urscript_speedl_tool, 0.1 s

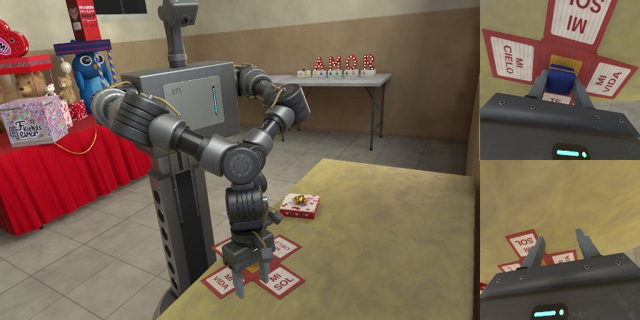R -21 537 617, 0 100 0, -80 0 -60, 60. L -11 592 820, 0 100 0, -78 0 -62, 45. Base. Camera 634, -3 35 93, 100 9 0

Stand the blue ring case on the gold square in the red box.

speedl(in_tool([0.000, 0.000, 0.000, 0.00, 0.00, 0.00]), a=5) # right
rq_move(115) # right
speedl(in_tool([0.000, 0.001, 0.011, 0.00, 0.00, 0.00]), a=5) # left
rq_move(163) # left
set_base([0.000, 0.000, 0.00])
